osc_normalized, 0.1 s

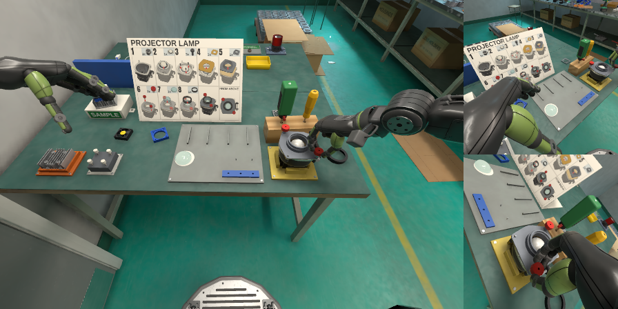R 461 -254 122, -1 0 -100, 84 55 -1, 18, tips 15 31 124, 24 64 125, 6 64 125, -10 43 56, -22 42 51. L 440 292 287, -21 -54 -82, -93 36 1, 96, tips 15 12 123, 21 -106 124, 4 -106 125, -13 -107 122, -28 -104 102. Base. Head -1 51. Camera 98 -1 553, 63 -1 -78, -2 -100 0

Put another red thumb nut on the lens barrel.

[-0.001, -0.004, -0.001, 0.010, -0.005, -0.226, 0.94, 0.000, 0.000, 0.000, 0.000, 0.000, 0.000, 0.000, 0.000, 0.000, 0.000, 0.000, 0.000, 0.000, 0.000, 0.000, 0.000, 0.000, 0.000, 0.000, 0.000, 0.000, -1.00, 0.000, 0.000, 0.000, 0.000, 0.000, 0.000, 0.000, 0.000, 0.000, 0.000, 0.000, 0.000, 0.000, 0.000, 0.000, 0.000, 0.000, 0.000, 0.000, 0.000]
